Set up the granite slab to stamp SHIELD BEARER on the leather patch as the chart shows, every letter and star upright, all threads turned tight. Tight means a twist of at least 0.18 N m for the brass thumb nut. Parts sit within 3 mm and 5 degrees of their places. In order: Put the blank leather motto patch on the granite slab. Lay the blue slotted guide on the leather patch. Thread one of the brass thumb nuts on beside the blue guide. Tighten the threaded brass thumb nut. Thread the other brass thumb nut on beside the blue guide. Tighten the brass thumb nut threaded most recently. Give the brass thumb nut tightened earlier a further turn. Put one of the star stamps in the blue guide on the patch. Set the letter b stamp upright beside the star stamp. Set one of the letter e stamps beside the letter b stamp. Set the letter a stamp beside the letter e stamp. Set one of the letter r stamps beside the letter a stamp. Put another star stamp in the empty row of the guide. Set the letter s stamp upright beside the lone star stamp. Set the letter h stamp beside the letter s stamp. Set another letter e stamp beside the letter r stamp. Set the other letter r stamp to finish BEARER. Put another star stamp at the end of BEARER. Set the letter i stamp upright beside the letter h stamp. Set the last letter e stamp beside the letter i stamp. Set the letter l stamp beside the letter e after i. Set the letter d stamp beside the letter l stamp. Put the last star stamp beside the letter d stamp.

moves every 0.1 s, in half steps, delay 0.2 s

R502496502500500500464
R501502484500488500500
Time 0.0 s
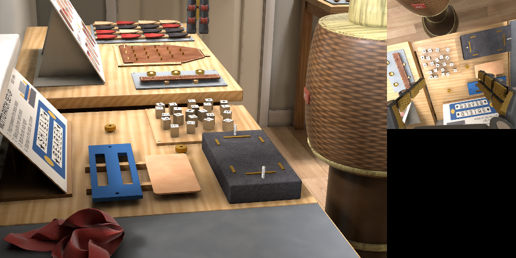C521 R503576606500600500501500400132e577436630

R498512456500466500500
R494524430500446500500
R492534414500434500500
R489540408498428500500
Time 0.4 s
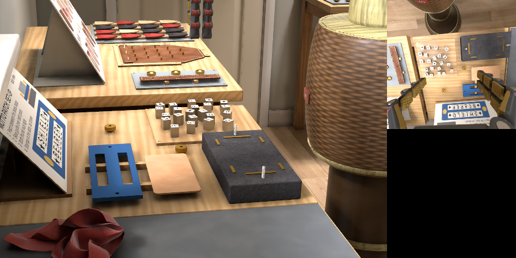C521 R503578600500600500518501402125e575437628

R491542408498428500500
R491546410498426500500
R492550412498426500500
R492554416496426500500
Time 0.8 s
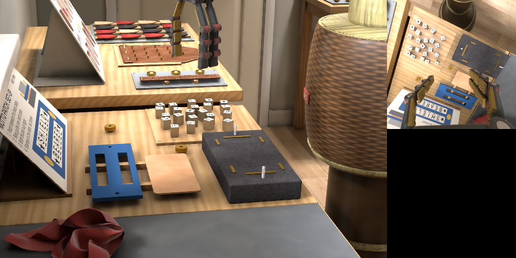C521 R501588580500600501565501424096e567444617

R492556418496426500500
R492560420496426502500
R492564422496428502500
R494562430498434500500
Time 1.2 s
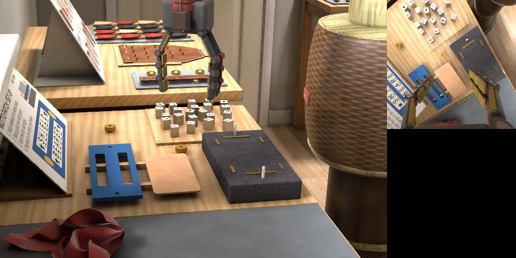C521 R498602559500600501597500476096e557457601

R495552440498442500500
R496534462496460502500
R499512484496482502500
hold
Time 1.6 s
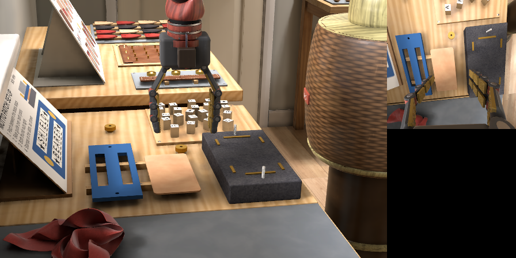C521 R497613547501600501599499515096e553466593

hold
hold
hold
R500496502
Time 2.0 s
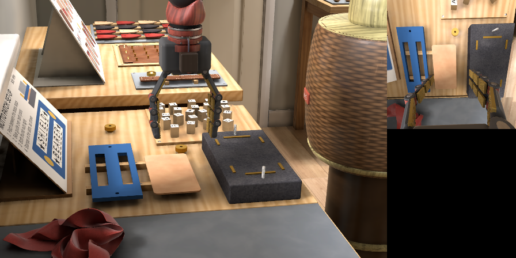C521 R497614546500600500598500519096e553467591

R502492504
hold
hold
hold
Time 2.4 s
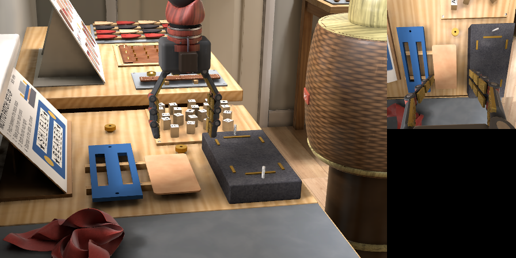C521 R497614546500600500598500519096e553467592

R500500500
R492516500
R484532503500502500500
R478544505
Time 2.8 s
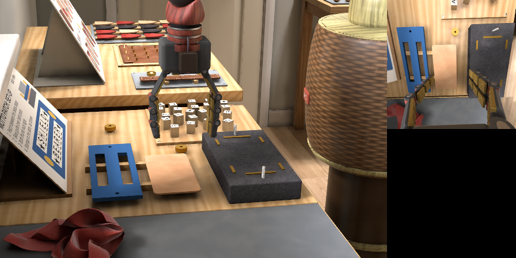C521 R497614546500600500598500519096e553467591

R478546503
R484546503
R490544503
R496542502
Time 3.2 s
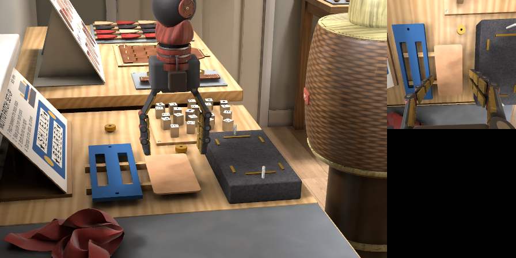C521 R492624546501600500598499518096e547475589

R500538502
R502524502
R502508502
hold
